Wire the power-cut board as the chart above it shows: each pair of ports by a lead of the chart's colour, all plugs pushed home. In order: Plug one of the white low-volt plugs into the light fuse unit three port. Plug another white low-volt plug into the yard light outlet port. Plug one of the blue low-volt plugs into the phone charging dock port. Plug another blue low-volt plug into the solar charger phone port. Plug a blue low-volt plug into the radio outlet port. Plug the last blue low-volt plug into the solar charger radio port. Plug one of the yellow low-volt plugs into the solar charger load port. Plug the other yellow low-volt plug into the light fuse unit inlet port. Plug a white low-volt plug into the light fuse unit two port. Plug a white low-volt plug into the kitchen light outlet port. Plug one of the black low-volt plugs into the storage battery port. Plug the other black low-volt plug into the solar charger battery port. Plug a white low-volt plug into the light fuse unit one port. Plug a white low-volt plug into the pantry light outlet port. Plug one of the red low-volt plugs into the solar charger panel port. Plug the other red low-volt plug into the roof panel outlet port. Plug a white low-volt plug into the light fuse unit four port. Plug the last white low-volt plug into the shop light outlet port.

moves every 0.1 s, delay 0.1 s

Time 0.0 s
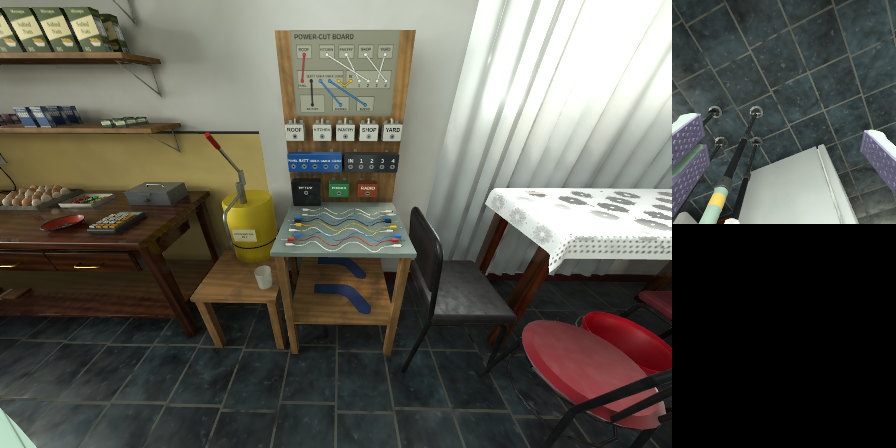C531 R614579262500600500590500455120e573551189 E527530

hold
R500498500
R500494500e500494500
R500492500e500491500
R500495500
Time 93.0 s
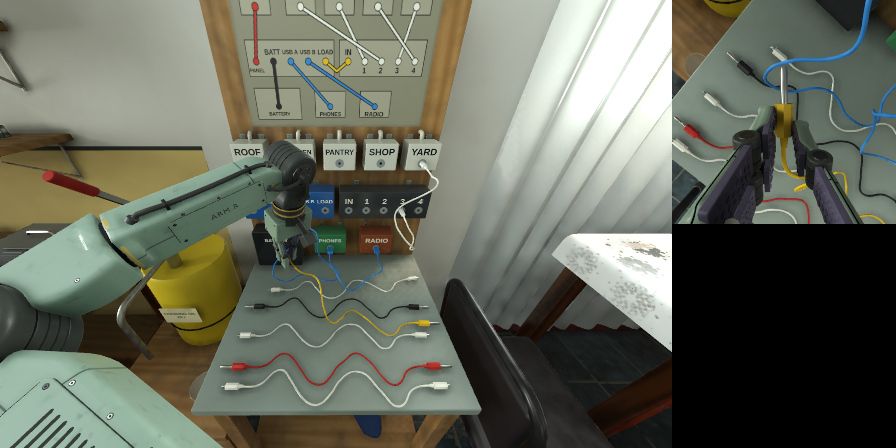C533 R473589356485597519579500562014e423550277 E500533

R537474527500529500500e519496532
R536485535500529500500e521501536
R530495540500528500500e520507536
R519502541501523500500e517510530
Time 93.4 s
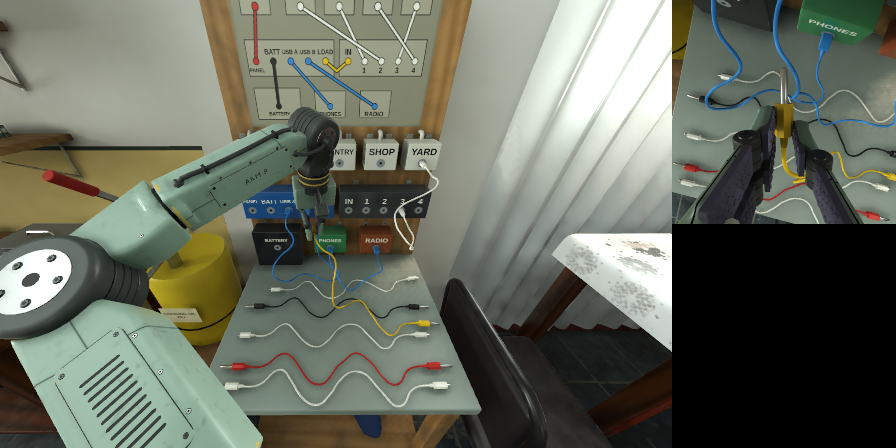C533 R488579369494597523597501522014e431548291 E500533

R510504539501517499500e515510525
R503507533501510500500e512509519
R500509525e509506513
R499508517
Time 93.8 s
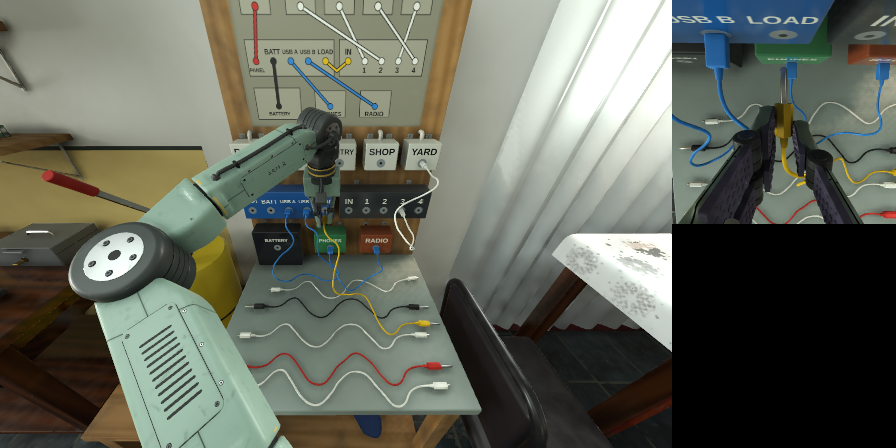C533 R492581384500597523600500500014e439551303 E500533

R499505510
R499502505
hold
hold
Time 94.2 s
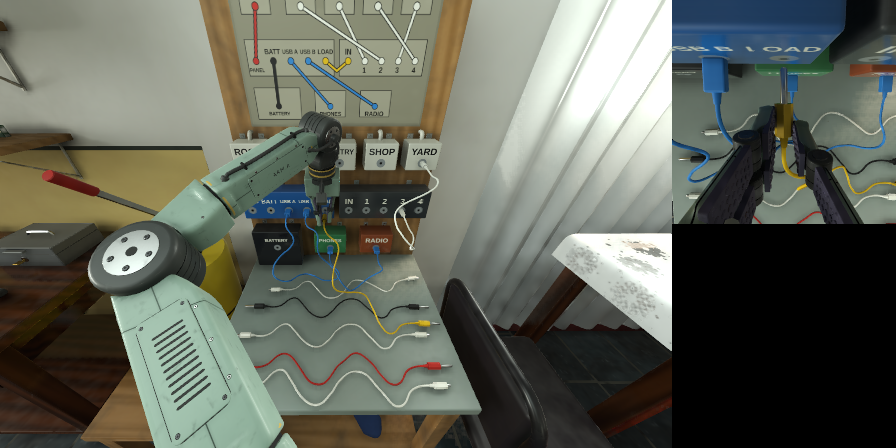C533 R492583388499597524600500501014e441553305 E500533

hold
R500501500
R500501502500501500500
R500501504
R499501505499500499500
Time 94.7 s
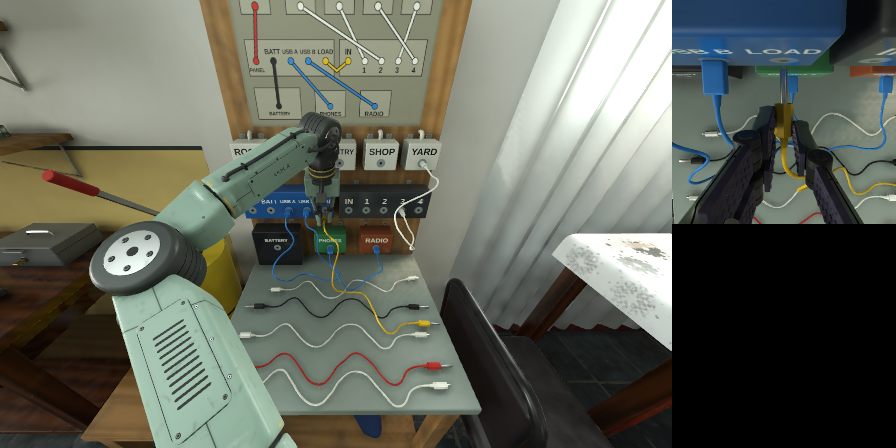C533 R492583389500597524600500500014e441553306 E500533

R500501505
R500500505500500500500
R500499505
R500500506
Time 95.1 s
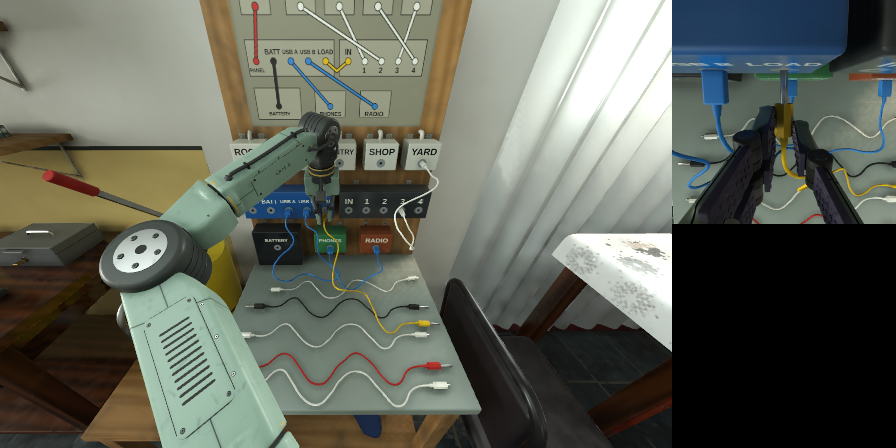C533 R492583391500597524600500500014e442553307 E500533

R500501505
R500500505
R500500505
R500501506501500500500
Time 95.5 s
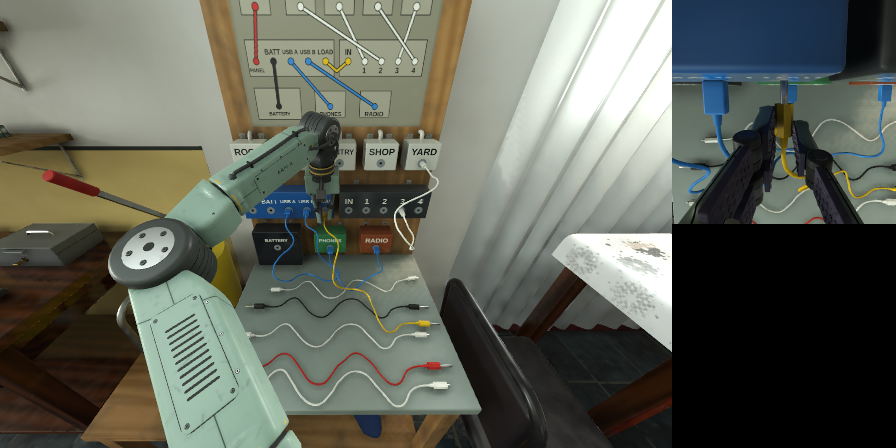C533 R492583393500597523600500500014e443553309 E500533

R500501507
R500501506502500500500
R500501506
R500501507
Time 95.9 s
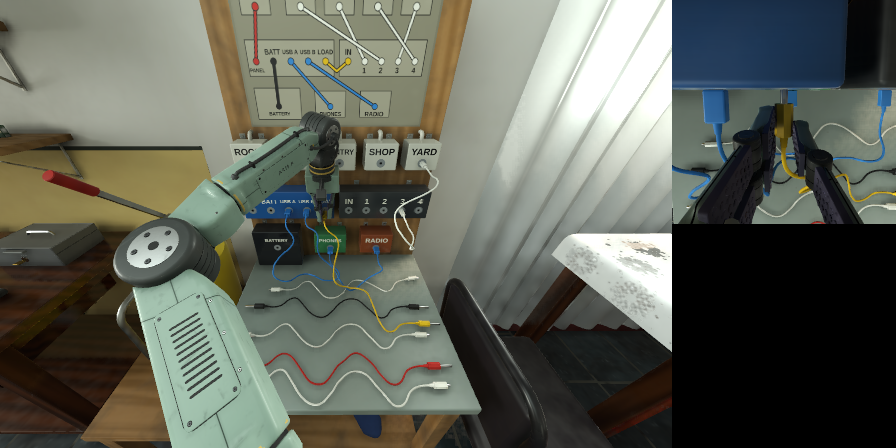C533 R492583395500597524600500500014e444554309 E500533

R500501509
R500501510
R500501510
R500501510
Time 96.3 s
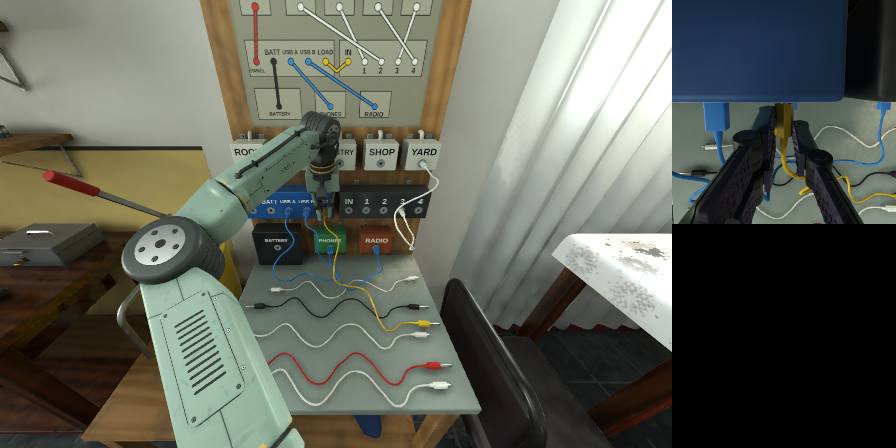C533 R492583397500597524600500500014e445554311 E500533

R500501508
hold
hold
hold
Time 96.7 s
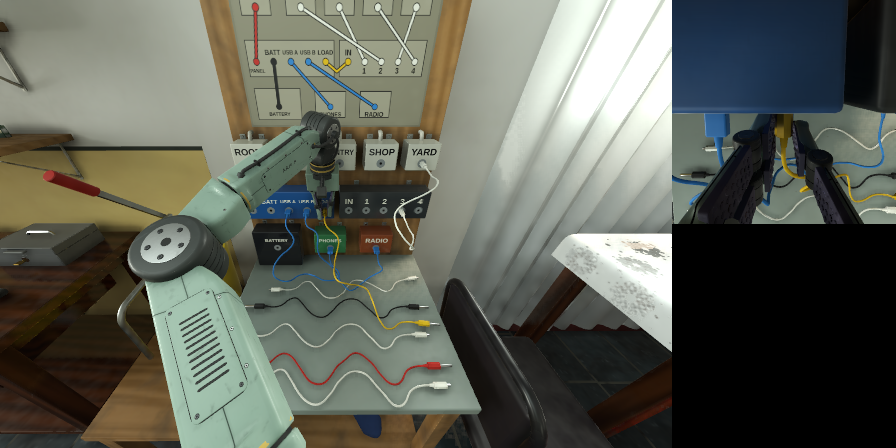C533 R492583398500597524600500500014e446554312 E500533

R500502503e498497497
R500502500502500500510
hold
hold
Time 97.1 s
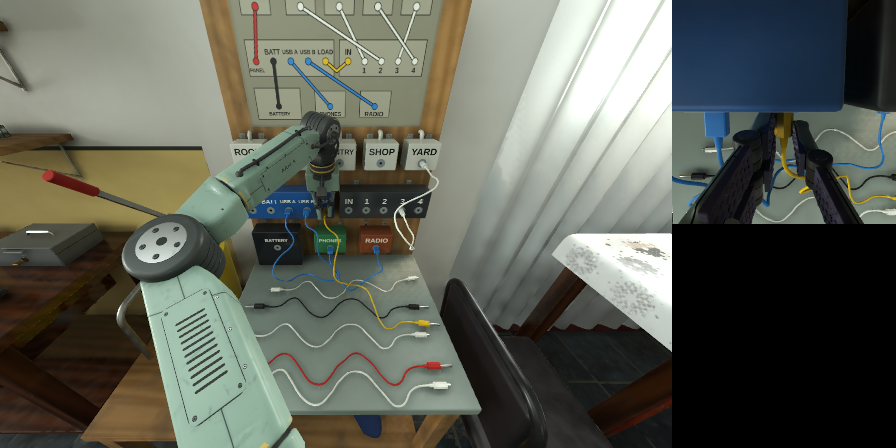C533 R492583398500597525600500500016e446553310 E500533

R500500500
R500498499
R500492496
R500485491
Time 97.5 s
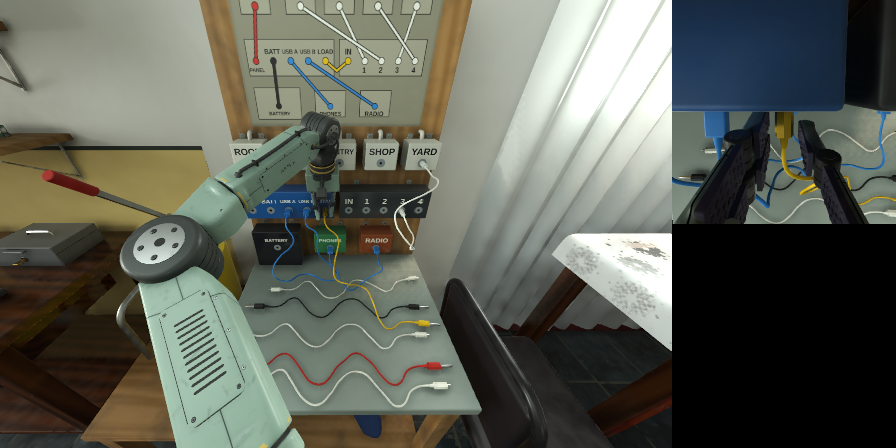C533 R492583397500597525600500500025e445553310 E500533

R502478481500503500500
R505476472500506500500
R511483463500513501500e487492483
R516495458499519502500e484499483
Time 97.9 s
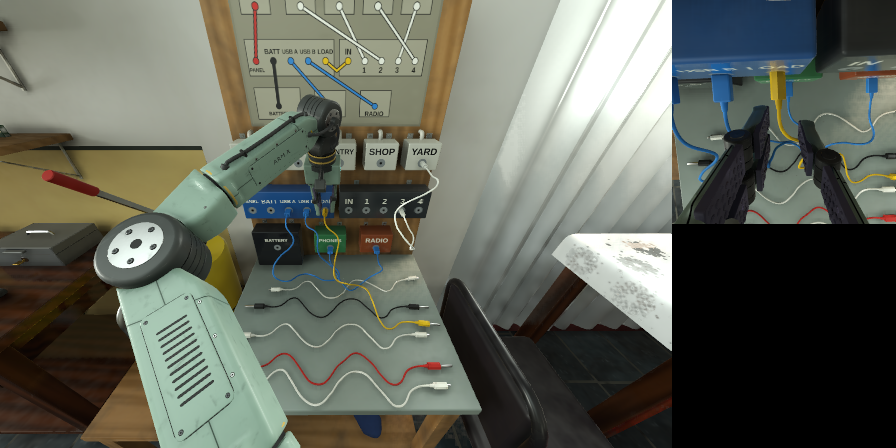C533 R493574388501597526600500494025e443550306 E500533

R523510457499525502500e483510488
R529523458500528501500e484518493
R533532462500530501500e487524498
R533535466499530501500e493525504
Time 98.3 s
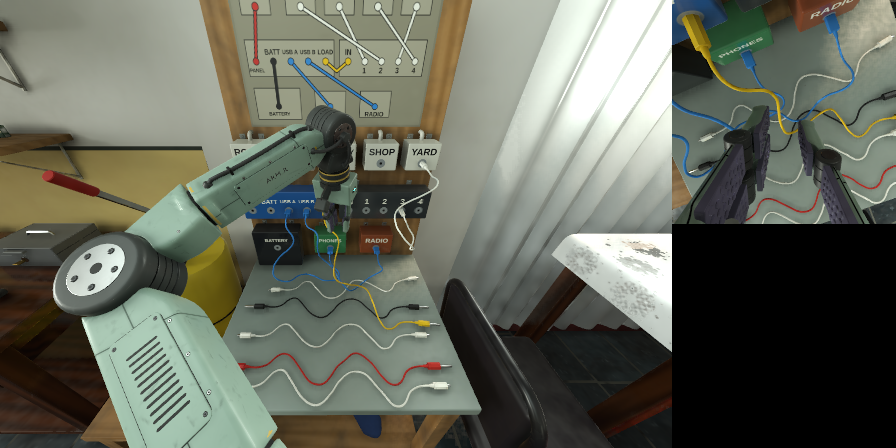C533 R504580370508597525590503457025e436553300 E500533

R535537469499530501500e497526508
R537539470500530501500e500526510
R537538471501530501500
R538535471501530501500
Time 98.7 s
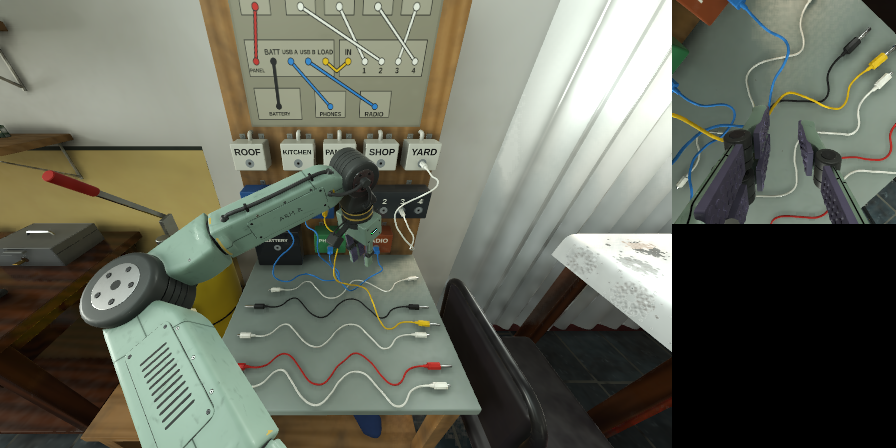C533 R519596357516597520563506423025e434564303 E500533

R542530471501530501500
R546525473501529501500e519514522
R549523481501529500500e527511526
R550524489501528500500e532512528
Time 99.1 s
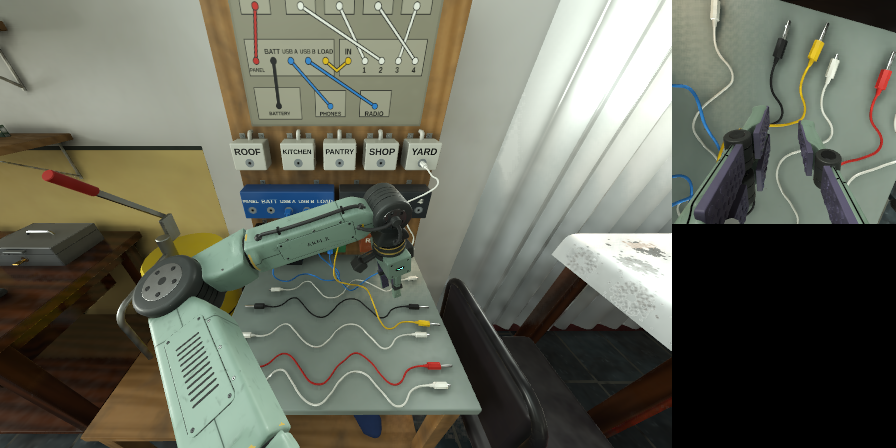C533 R538608345521597514523509403025e439572311 E500533

R546528495501524500500
R540532499501518500500
R525528501500510499500
R511520501
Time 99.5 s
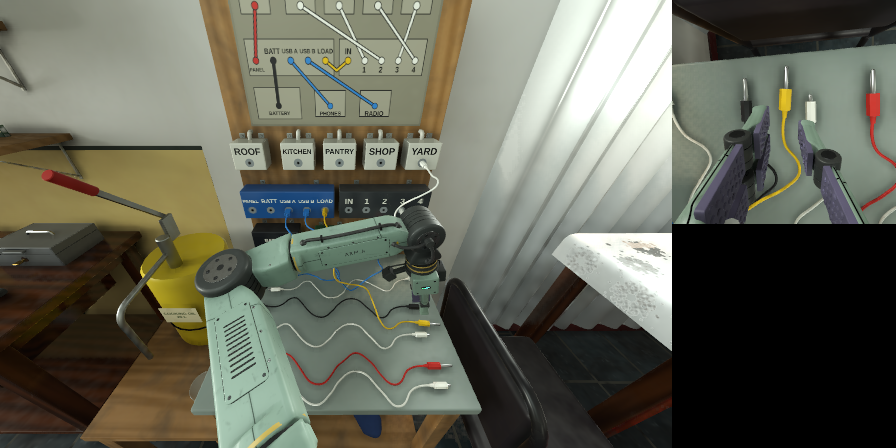C533 R557621343524597507491510401025e453578322 E500533

R503511501
hold
hold
hold
R500506500
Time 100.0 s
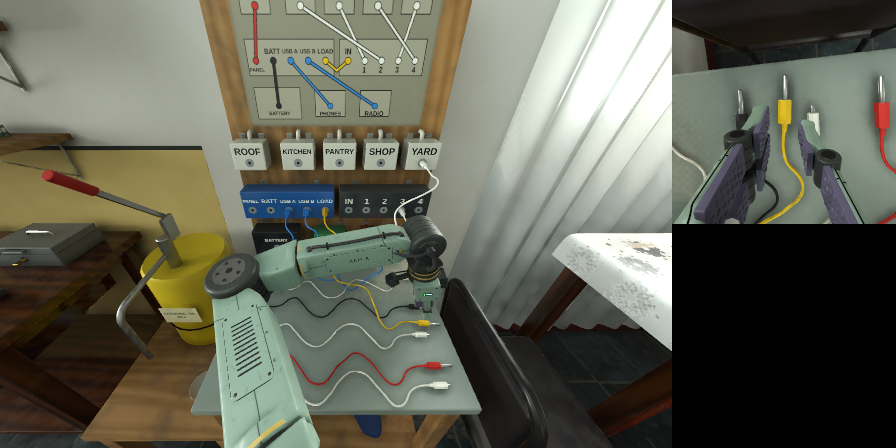C533 R558625343525597507490510401025e455582324 E500533

R500514501500501500500
R501522501e499508499
R500525502
R500522502
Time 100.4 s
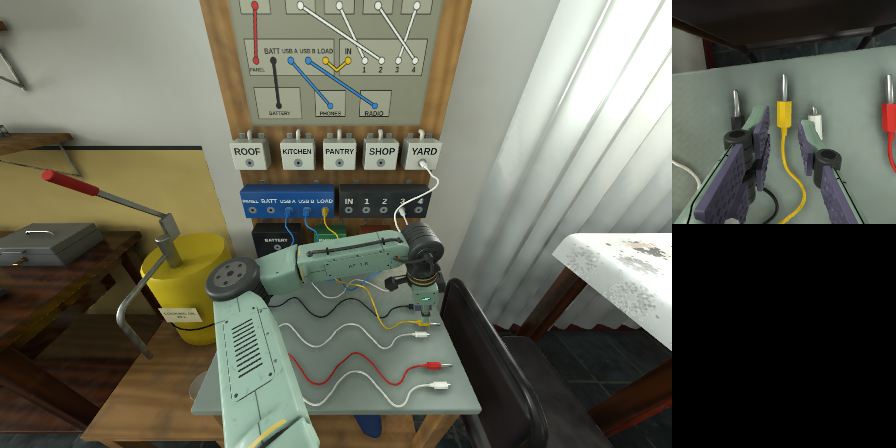C533 R558630343525597507489509401025e455584323 E500533

R500517502501500500500
R500513501
R500509501
hold
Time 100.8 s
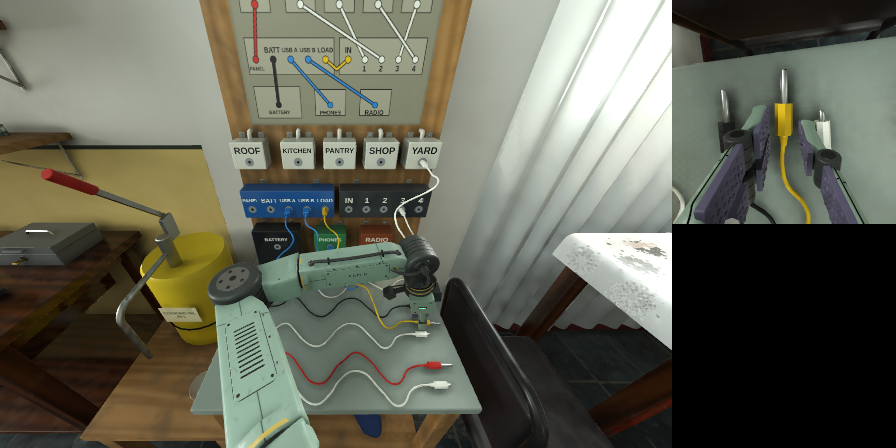C533 R558638344525597507489510401025e455588323 E500533

R500502501500500500475
R500500500
hold
hold
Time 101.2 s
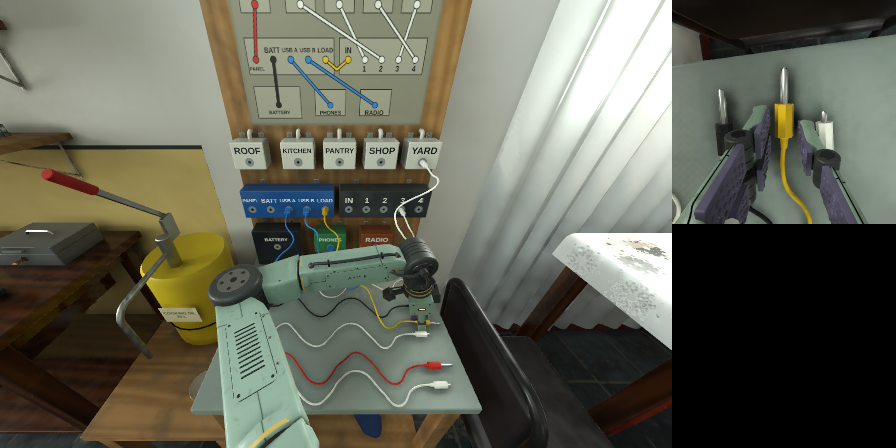C533 R558639344525596507489510401021e455589323 E500533

hold
hold
hold
hold
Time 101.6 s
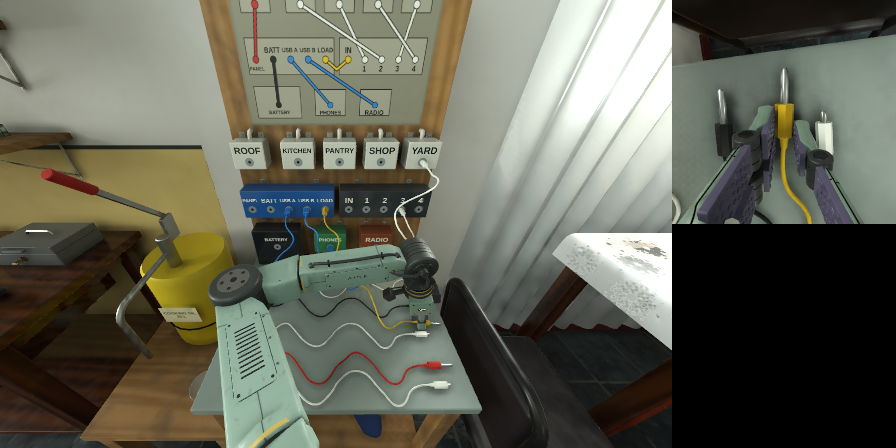C533 R558639344525597507489510401015e455589323 E500533

R500499500
R500492499
R499483498
R495471496500497500500
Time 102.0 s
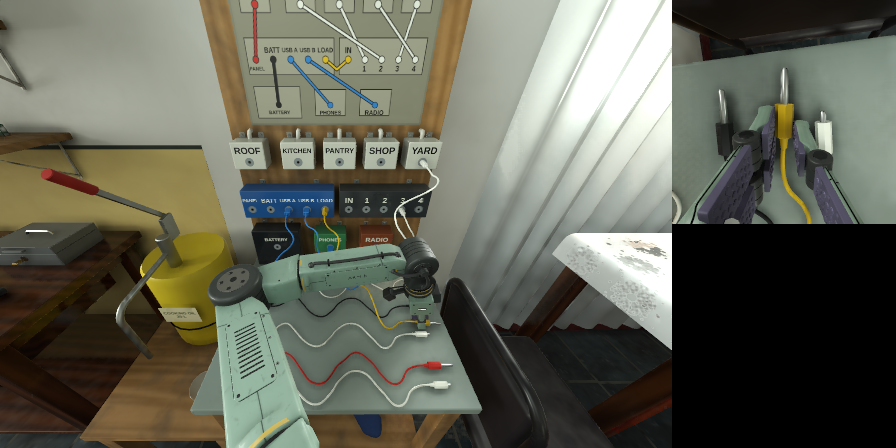C533 R558638344525596507489510401015e455588323 E500533

R489463494499492500500
R479461494498484500500e485474490
R471464495498476500500e479474485
R465469502498472500500e475478481
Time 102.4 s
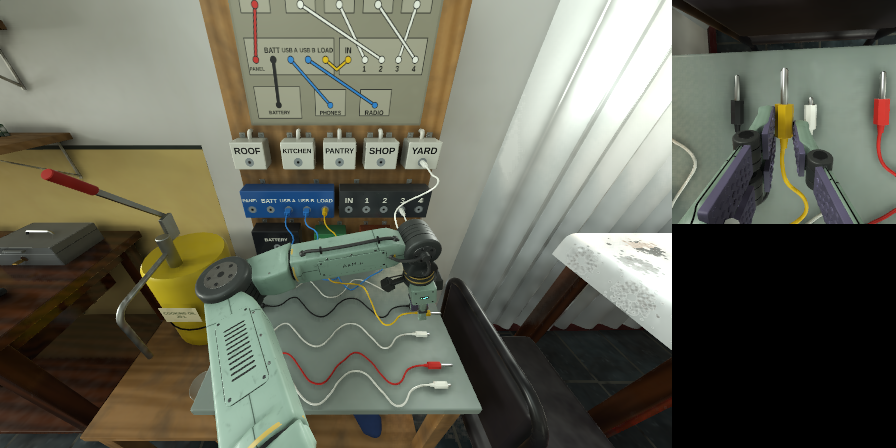C533 R554624342524597510502509400015e451581321 E500533

R463475510498472500500e476482480
R464477519498471500500
R468477525498471500500
R471476528498472499500
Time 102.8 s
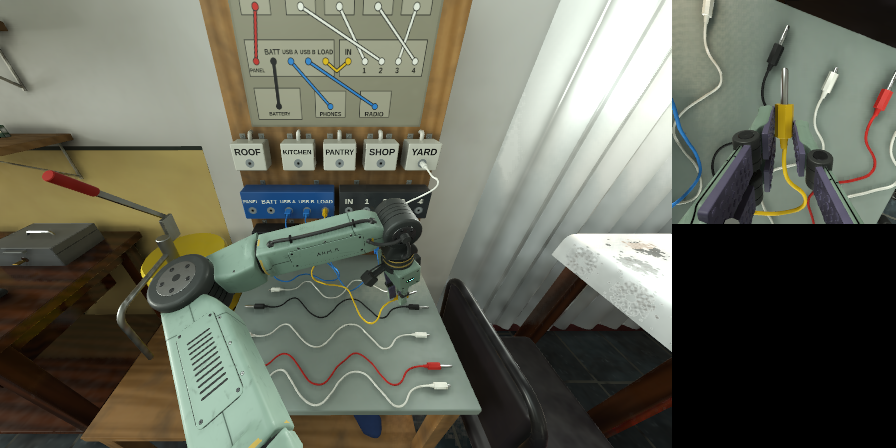C533 R538612346519597517543507410015e441573313 E500533

R474475529499472499500
R475473529499471499500e500478494
R477471529499472499500e503474495
R477470529499472499500
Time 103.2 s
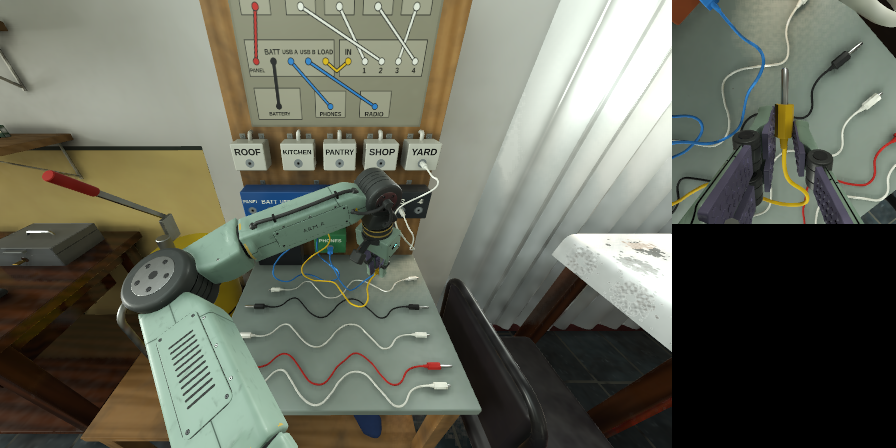C533 R526601358513597521577504436015e439566309 E500533

R478470529500471499500
R478469530500471499500
R480471530500473499500e512477501
R483478531500477499500e513481503
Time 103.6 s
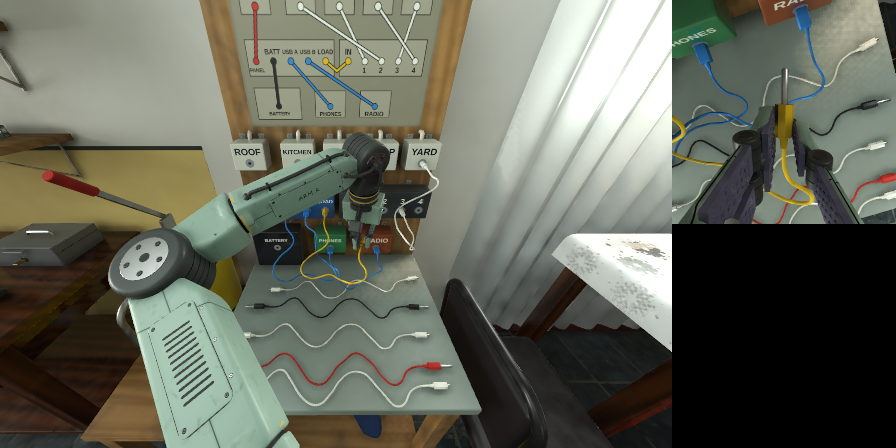C533 R517588371505597523596501473015e442556308 E500533

R487488531501483500500e514488506
R492497528501491500500
R496503522501496500500
R499505515
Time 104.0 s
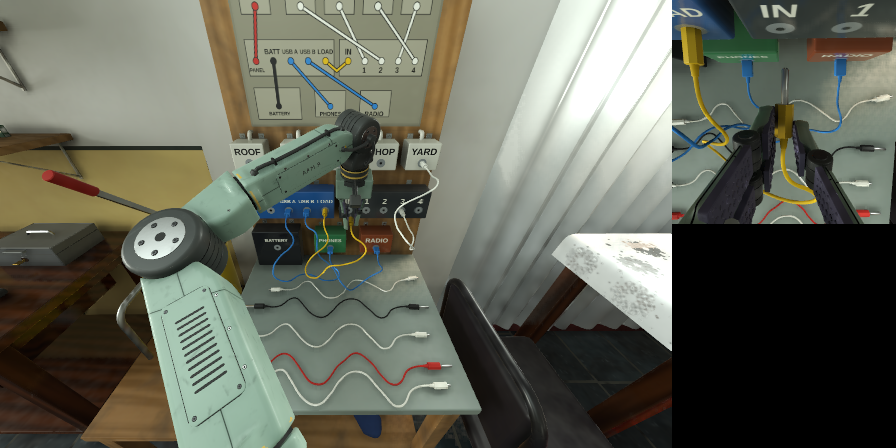C533 R511581384500597523600500499015e448551311 E500533

R500504509
R500502505
hold
hold
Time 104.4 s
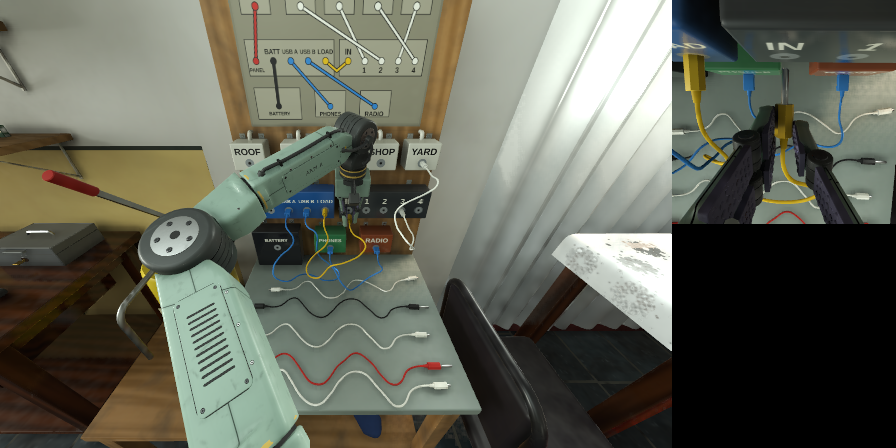C533 R510583388500597524600500501015e450552313 E500533

hold
R500500501
R500501503500499500500
R500501505
R500500505
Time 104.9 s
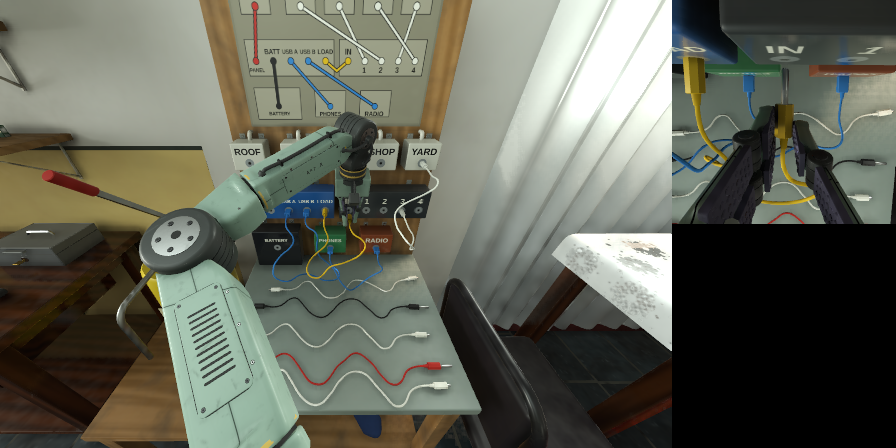C533 R510583389500597524600500501015e450552313 E500533

R501500505
R501500505
R500500505
R500500506
